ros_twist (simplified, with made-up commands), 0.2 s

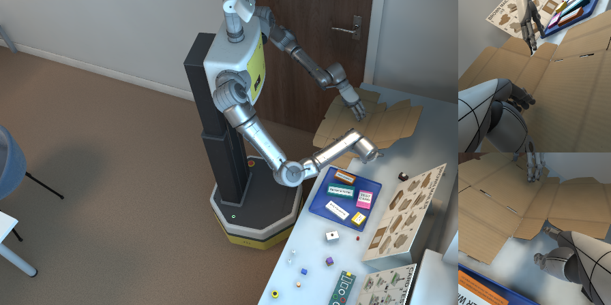R 607 -109 826, -8 -25 -97, 30 92 -26, 59, tips 26 88 116, 37 158 100, 6 169 105, -25 160 101. L 508 243 809, 18 6 -98, -72 69 -9, 104, tips 9 10 133, 25 -112 135, 7 -113 136, -11 -113 132. Base. Camera 620 -1324 2587, -29 54 -79, 94 29 -15

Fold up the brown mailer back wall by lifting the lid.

right_twist: {linear: {x: 0.000, y: 0.000, z: 0.000}, angular: {x: 0.00, y: 0.00, z: 0.00}}
right_gripper: {position: 0.059}
right_thumb: {thumb_x: 0.000, thumb_y: 0.000, thumb_z: 0.000}
right_index: {index_x: 0.000, index_y: 0.000, index_z: 0.000}
right_middle: {middle_x: 0.000, middle_y: 0.000, middle_z: 0.000}
right_ring: {ring_x: 0.000, ring_y: 0.000, ring_z: 0.000}
left_twist: {linear: {x: -0.008, y: -0.025, z: 0.002}, angular: {x: 0.13, y: -0.27, z: -0.61}}
left_gripper: {position: 0.104}
left_thumb: {thumb_x: 0.000, thumb_y: 0.000, thumb_z: 0.000}
left_index: {index_x: 0.000, index_y: 0.000, index_z: 0.000}
left_middle: {middle_x: 0.000, middle_y: 0.000, middle_z: 0.000}
left_ring: {ring_x: 0.000, ring_y: 0.000, ring_z: 0.000}
cmd_vel: {linear: {x: 0.000, y: 0.000}, angular: {z: 0.00}}
